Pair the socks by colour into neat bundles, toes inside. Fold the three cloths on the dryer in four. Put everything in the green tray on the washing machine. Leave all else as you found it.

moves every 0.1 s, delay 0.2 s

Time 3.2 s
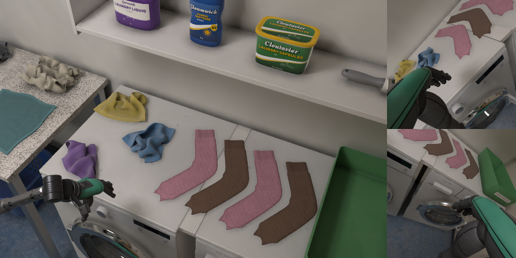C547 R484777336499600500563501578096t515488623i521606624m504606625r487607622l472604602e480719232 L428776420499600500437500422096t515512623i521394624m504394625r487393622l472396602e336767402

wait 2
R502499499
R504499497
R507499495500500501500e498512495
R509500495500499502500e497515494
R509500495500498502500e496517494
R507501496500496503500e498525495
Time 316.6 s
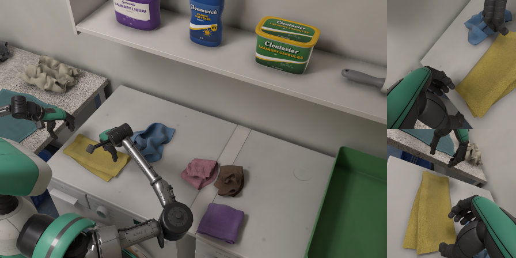C547 R426787483499600502442497581050t515514624i521580625m504580625r488580621l473582609e490762397 L378786509502600502427503431051t515486624i521420626m504420625r488420621l473418609e276753473

R502514492502485502500 L503515493503490498500
R502515492502485502500 L503516493503490498500
R502514492502485503500 L502515493502491498500
R502512493502487503500 L502513494502492499500
R502510494502489502500 L502511495502493499500
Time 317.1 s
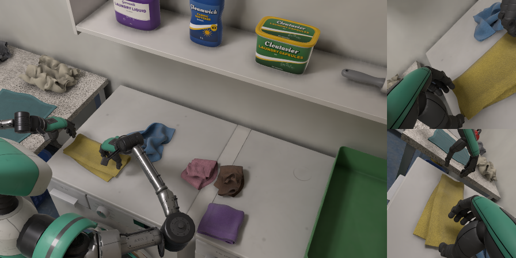C547 R427794479494600505423492563050t515514624i521580625m504580625r488580621l473582609e491768392 L379793505506600507441509420051t515486624i521420626m504420625r488420621l473418609e276755473

R501507496501492501500 L501508496502495499500
R500505497500495501500 L500504498501497499500e502498501
L500501499
hold
R501499500
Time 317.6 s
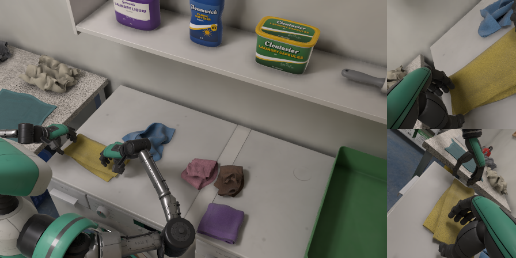C547 R428798476489599506413487548050t515514624i521580625m504580625r488580621l473582609e491771390 L380798503507599511450513415051t515486624i521420626m504420625r488420621l473418609e278757474

hold
R500500500 L500501500
R500505500 L500506500
R499511500 L500511500
R500513500 L500513500
R500511500 L500511500
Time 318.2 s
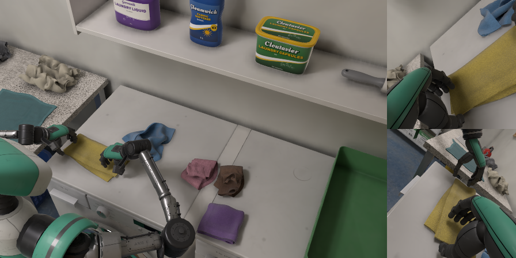C547 R428801476489599506413487548050t515514624i521580625m504580625r488580621l473582609e491772390 L380801503507599511450513415051t515486624i521420626m504420625r488420621l473418609e278757474

R500506500 L500507500
R500503500 L500503500
L500502500
R500501500
hold
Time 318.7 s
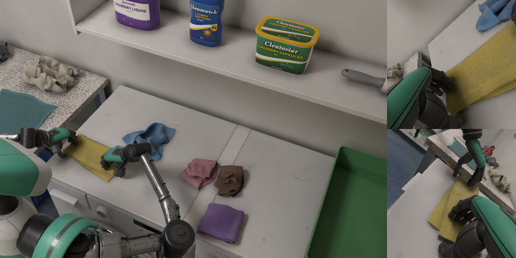C547 R428803476489599506413487548050t515514624i521580625m504580625r488580621l473582609e491773390 L380804503507599511450513415051t515486624i521420626m504420625r488420621l473418609e278758474

L500501500
hold
Rt501499501
R500500500
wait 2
R500501500500500500500 L500501500500499501500
R500502500499500499500t501498500 L500501500499499501500
R500502500499500498500 L501501500498500502500
R499502500499500498500 Lt501501501
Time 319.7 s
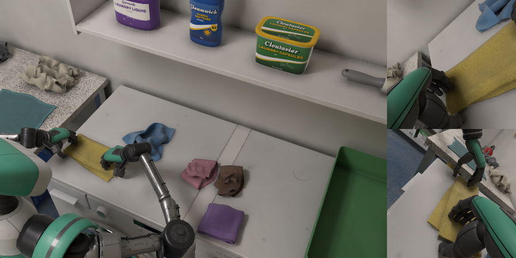C547 R428803476489599506413488548050t515514625i521580625m504580625r488580621l473582609e490773390 L380804503506599510450512414051t514486624i521420626m504420625r488420621l473418609e278758474

L500501500499500501500
Rt501498499
Lm500501500
Li500501500
Lm500501501
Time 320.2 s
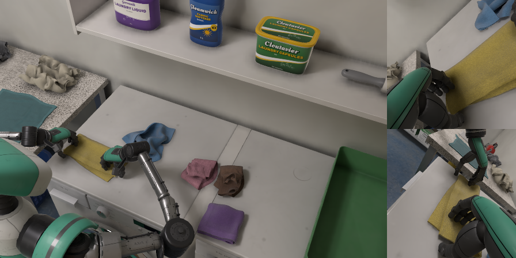C547 R428804476491600505413490548051t515514624i521580625m504580625r488580621l473582609e490773391 L380804503505600509450510414050t515485625i521420626m504420625r488420621l473418609e279758475

Lt501502500
hold
Rt500505500i500495500m500495500r500495500l500496500 L500501500t501495500i500505500m500506500r500505500l500505500
R498500501 L501501502t500495500
R496500502t499505501i500495500m500495500r500495500l500496500 L502501503i500505500r500505500l500505500
R496500503t499504500i500496500m500496500r500496500l500496500 L502501503t500493498i500505499m500503499r500506500l500506500
R497501502t500504500 L501501502t502479495i500511498m500507498r500507500l500507500
Rt501513498i500493499m500497500r500495500l500494500 Lt502474493i500514497m500508498r500506500
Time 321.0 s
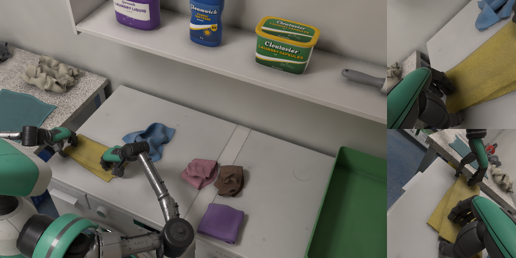C547 R426804476491599505413490548041t515518624i521574625m504574625r488575621l473578609e490773392 L381804504505600509450510414040t515482625i521426626m504426626r488425622l473423609e280758475

Rt502526493i500486497m500493498r500495500l500494500 L500500501t501486496i500509498m500506499r500505500l500504500
Rt503529491i500483496m500491498r500495500l500494500 Lt500499501i500504500r500505500l500505500
Rt501515496i500489498m500493499r500495500l500495500 Lt499507503i500500501m500501501r500505500l500506500
Rt499499502i500496500r500494500l500495500 Lt499508503i500499501r500504500
Rt499495503i500497500m500498501r500494500l500494500 Lm500501501r500504500l500504500
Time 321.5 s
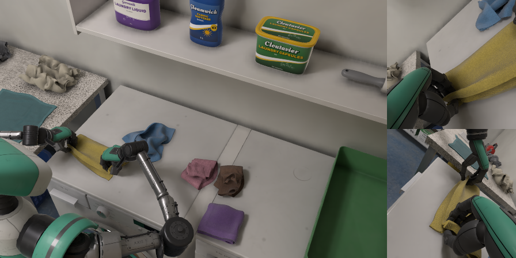C547 R426804477491599505413490548008t517542619i521563623m504567623r488568621l473570609e490773392 L381804505505600509450510414009t517460620i521437623m504435623r488434622l473431609e280758475

Rt499494503i500498500r500494500l500495500 Lt499504502i500499501
R500501500t499495502l500496500 L500501500t500504501m500500501
Rt499495502i500500501r500497500 Lt500503501m500500501r500501500l500501500
Rr500498500l500498500 Lm500501501r500502500l500502500
Rt500497501m500499501r500498500
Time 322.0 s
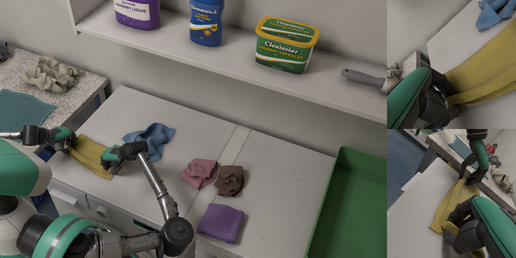C547 R426804477491599505413490548012t516536623i521561624m504564624r488560622l473562609e490773392 L381804505505600509450510414018t515469623i521437625m504436625r488439622l473437609e280758475

Rm500498500r500498500l500498500
Rm500498500r500498500
hold
Rt500504499i500498500m500497500 Lt500495499i500502500m500502499
R500500500t501517494i500492497m500494498 L500500500t501483495i500508498m500505498
R500499500t503529487i499485494m500490496r500499500l500499500 L500499500t503471489i499515495m500509497
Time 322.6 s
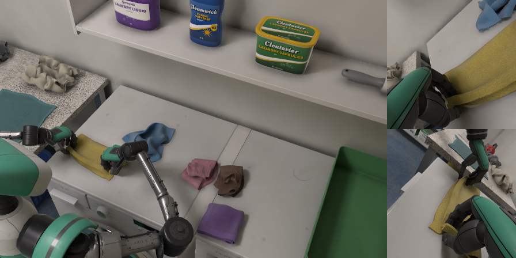C547 R426804477491599505413490548014t515533624i521560625m504563625r488557622l473559609e490773392 L381804505505599509450510414018t515470624i521437625m504437625r488441622l473439609e280758475

R501499500t504531484i499482492m501489495 Lt504469485i499518493m500510497r500501500l499501500
R501499500t504526486i499482493m501491496r500499500 L500499500m500509497r500502500l499502500
Rm501491497r500499500l500499500 L500499500t503475486i500517493r500503500l500503500
Rt504525487i499480493r500498500l500498500 Lt503474486i499518493m501509496r500503500
Rt504526486i499480492m500490497r500498500 Li499519493l500502500
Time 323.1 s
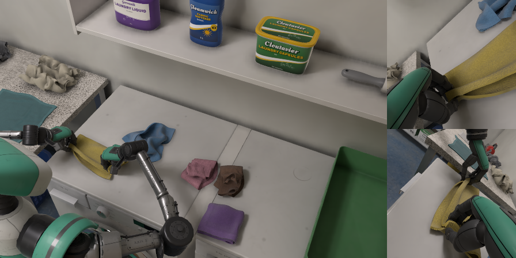C547 R426803477491599505413490548001t516543621i521559625m504559624r488556622l473558609e490773392 L381803504505600509450510414001t517458621i521441624m504441624r488443622l472441609e280758475

Rt504527485i499479491m500490496r500497500l500498500 Lt503473486m501510497r500502500l500502500
Rt504528485i499478491m500489496l500498500 Li500520492m500510496
Lt502472485i498520492m500511496r500502500l500502500
Rr500498499l500498500 Lt502471484r500502500l500502500
Ri499477490m501489495r500498499 Li497521491
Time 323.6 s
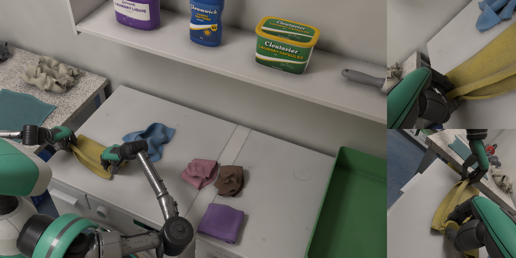C547 R426803477491599505413490548000t514544621i520559625m504557625r487554622l473555609e490773392 L381803504505600509450510414001t518458622i523441625m504443625r488446622l473444609e280758475

R501499500t506528484 L500499501m500511495
R501497500499501499500r500498500l500499500 L500496501499500500500t502470484r500501500l500501500
R500493501499502498500i495480491m500488495r500498500 L500492501499501501500i492520492
R499490501499502498500 L501489501498502501500t502470484r500501500l500501500
R499488501499502498500m501488495 L501488501498502501500i494521491m502512495r500501500l500501500
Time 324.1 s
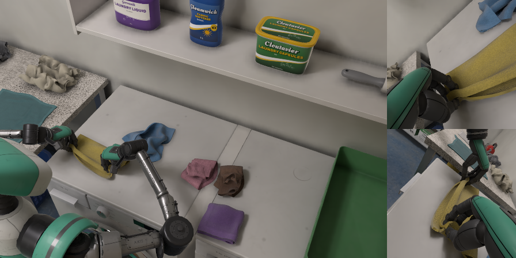C547 R426802477492600504413491549000t515545621i525556625m504557625r487552622l473553609e490773393 L381802504505600508450509414000t518458622i528443625m503443625r488448622l473446609e280758475

R500488501499502498500t508527485 L501488501498502501500t506470483i501523490r500501500l500501500
R500489502499502498500i502478491 L500490501
R500492501499501498500 L500492501499501501500m500512494r500501500l500501500
R500495500t509528485m502486494r501498499l500499500
R500498500i500478490 L500498500
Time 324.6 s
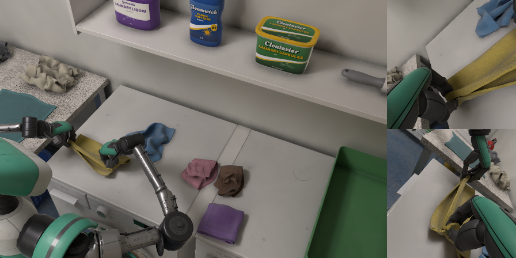C547 R426797478495600503415494552000t511545621i519556625m503558626r487552622l473553609e489770395 L382797505503600505447506415000t516458622i520442626m505443626r488449622l473447609e281756476

Rt508529484m501486493r500497499 Lt505469483
Rm501485493l499499500 L500499500
Lm501512494
Rl500499500
hold
Rt507524488i499481492m501488494r501500500l500501500 Lt504474487i500520492m501510495r500499500l500499500
Rt504508496i500492496m501495496r500505500l500505500 Lt501490496i501510496m500503497r500494500l499494500
Rt503492502i501502499m500501498r501508500l499510500 Lt499505501i501500499m500497499r500490500l500493500
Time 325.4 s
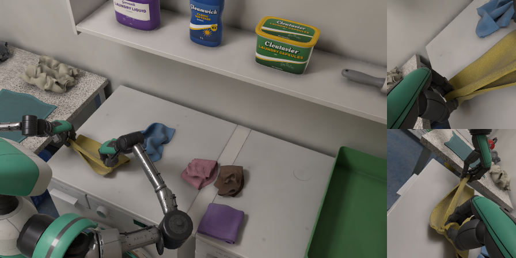C547 R426796478496600503415495552000t512545621i521556626m504558627r487550622l473551609e489770396 L382796505503600504447505416000t516458622i520442626m504444626r488450622l473448609e281756476

Rt503488503i501504500m500502499r500508499l500508500 Lt499510502i500497499m499496499l500491500
Rt503487503i500504500m500502499r500507500l500506500 Lt499511502m500497500r500494500
Ri499504500r500504500l500504500 Li499498500l500496500
Rt500498501i499501500 Lt500502500
Rt500501500 Lt500499500
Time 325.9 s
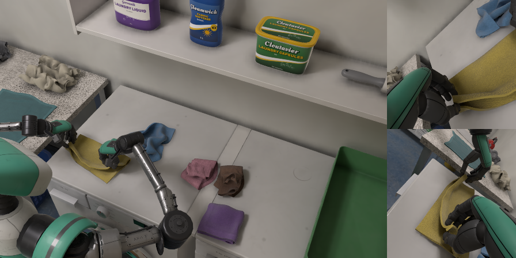C547 R426797478496600503415495552013t515533624i521561625m504561625r487561621l473561609e489770396 L382796505503600504447505416013t515468624i521439625m504439625r488439622l473438609e281756476

Rt500504499r500497500l500498500
Rt500509498i500497499m500498500r500495500l500495500
Rt501512497i500495498m500497499
hold
Rt501514495i500493498m501495498r500498500l500498500 Lt500495500i500504500m500505500r500505500l500505500
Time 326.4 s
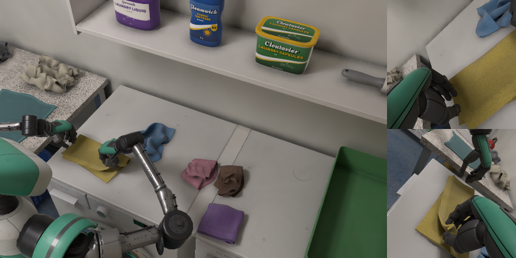C547 R426797478496600503415495552008t515537623i521560625m504560625r488558622l472560609e489770396 L382796505503600504447505416014t515468624i521439625m504439625r488439622l473437609e281756476

Rt503524488i500486495m501492497
Rt504529484i499483493m501491496 Li500504500m500505500r500505500l500505500
Rt504529484i499482493m500491497r500499500l500499500 Lt500496500i500504500m500505500r500505500l500505500
Lt500496500i500504500m500505500r500505500l500505500
Ri499481492m500491496r500498500l500499500 Lt500496500i500505500m500505500r500504500l500504500
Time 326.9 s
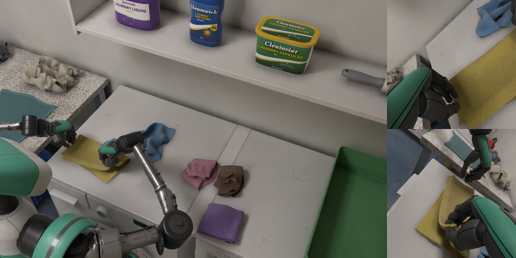C547 R426797478496600503415495552000t516543622i521558624m505558624r488555622l472557609e489770396 L382796505503600504447505416004t515463624i521443625m504444625r488444622l473442609e281756476

Rt504529484i497481492m501490496r500498500l500498500 Lm500501500
Lt500491497i500505498m500503499
Rr500499500 Lt502478491i499512495m500506497
Ri500480492m501489496r500499500l500499500 Lt503473487i499515493m501508496
Lt502483493i500510496m501505498
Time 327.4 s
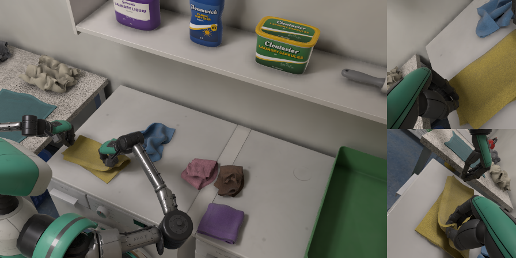C547 R426797478496600503415495552000t514545621i519558625m504557624r488553622l472555609e489770396 L382796505503600504447505416000t515457624i521448625m504450625r488449622l473447609e281756476

Rt506529483i502479491 Lt502493497i500506498m500502499
Rr500499500l500499500 Lt500501500i500502500m499500500
L500500499t500502500i500501500m499499500l500499500
Rt506530483 L500500498t500509501i500493501m500491502r499492501l498492501
L500500496501499500500t500520501i500484501m500478503r500485501l498481501
L499500494501498499500t500525501i500478500m500476501r500476500l500481500
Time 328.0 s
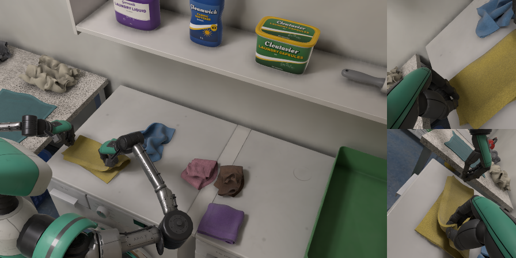C547 R426797478496600503415495552000t514544622i518558625m504557625r488552622l473554610e489770396 L382796505503600504447505416000t515458623i522447626m504450625r488448622l473446609e281756476

L499500492501498499500t500519500i500483499m500486499l501484499
L499501491501498499500i500490499m500492498r500489499l501490499
L500501491501498499500t500503500i499497499
Rm501488495 L500502491501498500500
L499502492501498500500
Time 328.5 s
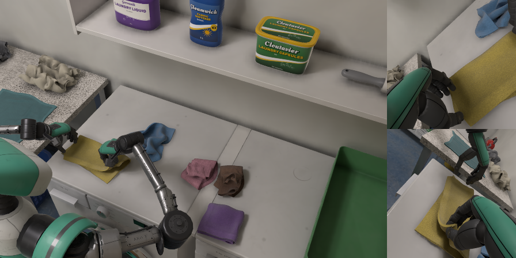C547 R426797478496600503415495552000t514544622i518558625m504557625r488551622l473554610e489770396 L382797502504600506449507414043t515483624i522424626m504426626r487424622l472423610e281756476

L499503492501498500500
L500504492
L500506492501499500500
L500507493500499500500
L500508495500499500500
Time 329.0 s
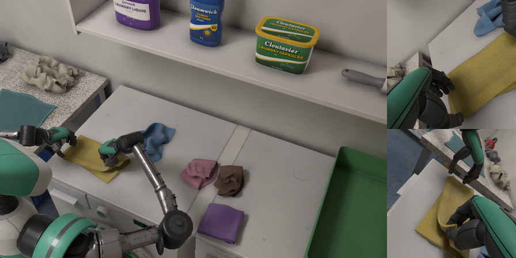C547 R426797478496600503415495552000t514544622i518558625m503557625r488551622l473554610e489770396 L382798498504600508452509413045t515484625i521423625m504423625r487422622l472420609e281757476

L500508497
L500508499
L500506499
L500505500
L500504500
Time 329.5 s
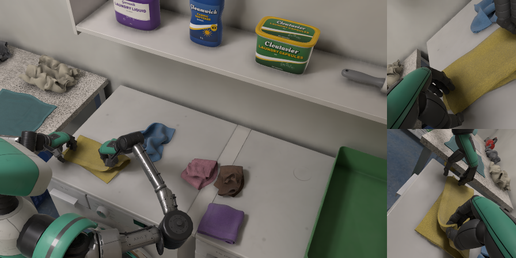C547 R426797478496600503415495552000t514544622i518558625m503557625r488551622l473554610e489770396 L382802496504600508453509412045t515484625i521423625m504423625r487422622l472420609e281758476

L500502500
hold
Lm501500500
Li500499500
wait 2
L501500501t500495500i500503500m500504500r500504500l500503500
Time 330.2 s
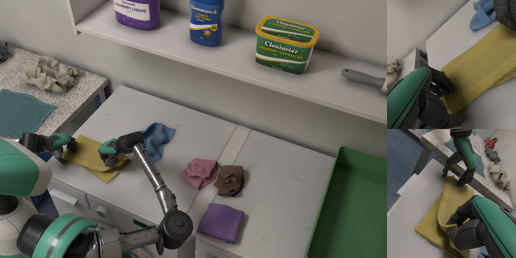C547 R426797478496600503415495552000t514544622i518558625m503557625r488551622l473554610e489770396 L382804496504600508453509412046t515484625i521423625m504423625r487422622l472420609e281759476

L502500503t500494500i500504500m500505500r500505500l500504500
L502500504t500494500i500504500m500505500r500505500l500504500
L502500504i500504500m500504500r500504500l500505500
Lt501493499m500502500r500505500l500506500
Lt502478494i500510498m500505499r500505500l500506500
Lt503468489i500516496m500508498r500504500l500505500
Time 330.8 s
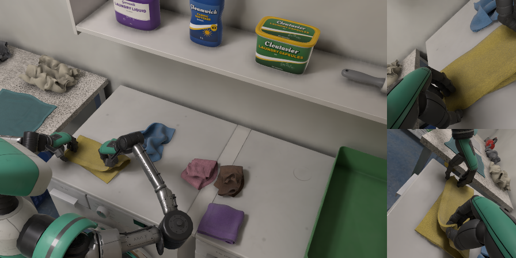C547 R426797478496600503415495552000t514544622i518558625m503557625r488551622l473554610e489770396 L382804497504600508453509412031t515476625i521429625m504430625r487430622l472428609e282759477

L500500500t502480493i500512497r500504500l500504500
Lt500497500i500504500r500504500l500504500
Lt499503501i500502500m500502500r500504500l500504500
Lt499505502i500502500r500504500
Lt499505502i500501500l500503500
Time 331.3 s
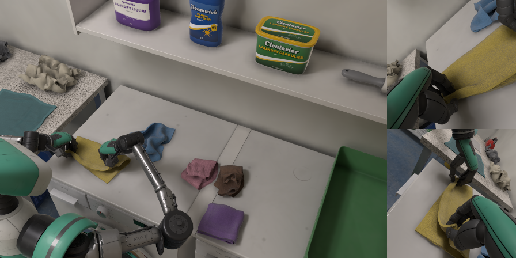C547 R426797478496600503415495552000t514544622i518558625m503557625r488551622l473554610e489770396 L382804497504600508453509412007t517458620i521437624m504435624r487436622l472434609e282759477

Lt499505502i500500501m500501500
Lt499505502i500499501m500500501
Lr500501500
Lm500501501l500501500
Lr500502500
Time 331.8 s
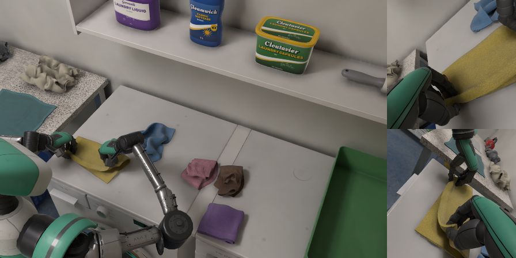C547 R426797478496600503415495552000t514544622i518558625m503557625r488551622l473554610e489770396 L382803497504600508453509412015t515467624i521437625m504436625r487439622l472438609e282759477

Ll500502500
L500500500t501491498i500505499m500504499
L500499500t502478491i500512496m500507497
L500498500t504467484i499518493m500511496r500501500
Lt504470484i499517493m500510496l500501500
Lr500501500
Li499518493m501509496r500502500l500502500
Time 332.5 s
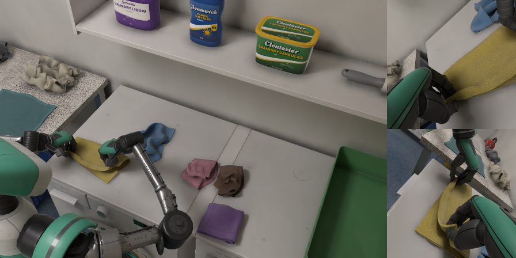C547 R426797478496600503415495552000t514544622i518558625m503557625r488551622l473554610e489770396 L383803497504600508453509412004t516459622i521440624m504440624r487442622l472440609e282759477

Lt504471484
Li500519493m501510496r500502500
Lt504471484l500501500
L500499500
L500497500t503470484i498519492m500511496r500501500l500501500
L500495500499501500500l500501500
L500493500498502500500t503469483i498520492r500501500l500501500
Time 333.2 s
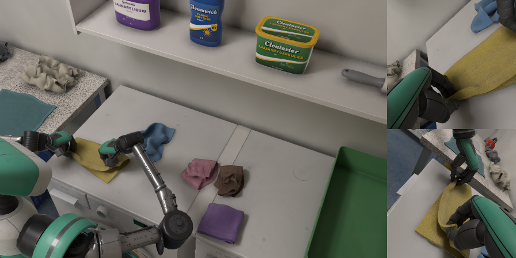C547 R426797478496600503415495552000t514544622i518558625m503557625r488551622l473554610e489770396 L382803498504600508453509412003t517459622i522440625m505441625r487445622l472443609e282759477

L500491501498502501500r500501500l500501500
L501490501498502501500i499521492m500511495r500501500l500501500e500493501
L501490501499502501500r500501500l500501500
L500492501499502501500t503468482
L500494501499502500500r500501500l500501500
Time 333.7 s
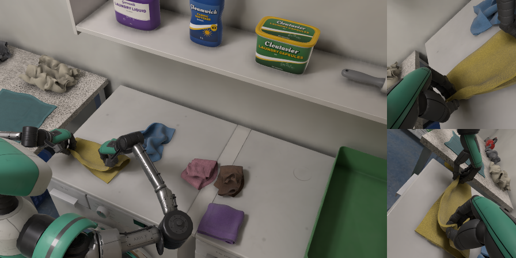C547 R426796478496600503415495552000t514544622i518558625m503557625r488551622l473554610e489769396 L383799498504600506450507413003t517459622i522440625m505442625r487446622l472444609e282757477

L500497501499501500500
hold
hold
hold
hold
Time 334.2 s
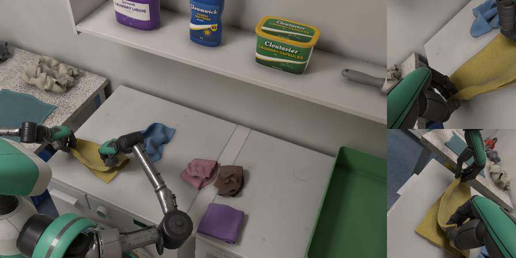C547 R426797478496600503415495552000t514544622i518558625m503557625r488551622l473554610e489769396 L383797498503600504449505414002t519459623i524441625m504443625r487447622l472445609e282756477

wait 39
Li496521491
Lt501472486i496518493m500509496r500499500l500499500
Lt498488496i495509497m500503499r500496500l500496500
Lt496504500i495501499m500498500r500493500l500494500
Lt497508502i498499500m500496501r500493500l500494500
Lt497508501l500495500
Lt498506501i499499500m500498500
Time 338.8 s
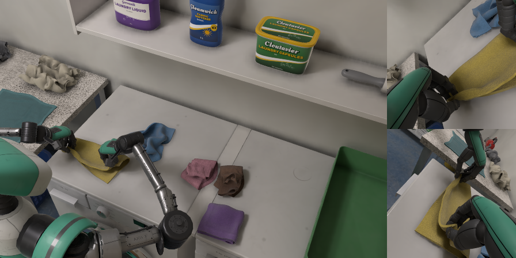C547 R426797478496600503415495552000t514544622i518558625m503557625r488551622l473554610e489769396 L383797498503600504449505414004t517460623i522440626m504442625r487443622l473441609e282756477

Lt499503500l500499500
Lt500499500m501500500
Lm500501500
hold
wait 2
L499499497t500505500i501495500m500495500r500495500l500495500
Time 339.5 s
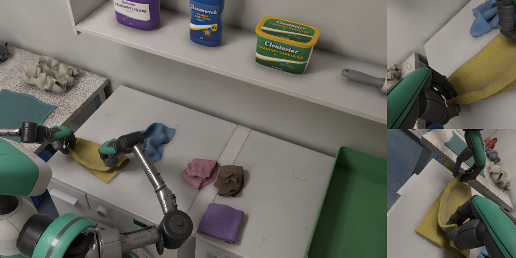C547 R426797478496600503415495552000t514544622i518558625m503557625r488551622l473554610e489769396 L383797498503600504449505414013t515467624i520439625m504439625r487439622l473437609e282756477

L498499495t500510500i501490500m500489500r500490500l500491500
R500499500 L498497493t500515500i500485500m500485500r501490500l499485500
R500498500 L498495492t500512500i500488500m500488500r500489500l500488500
R500497501 L500492492r500492500
R500496502 L502489492500501501500
R501493503 L505488494
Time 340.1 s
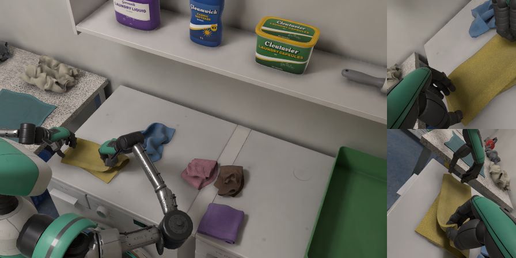C547 R426796478496600503415495552000t514544622i518558625m503557625r488551622l473554610e489769396 L382796496503600504449505414041t515481625i521425625m504425625r488427622l472422610e282756477

R501491505500501501500 L506489496r500499500
R502489507 L507491498
R502488509500502500500 L507492499
R503486510 L507492500
R503486511500502500500 L507493499
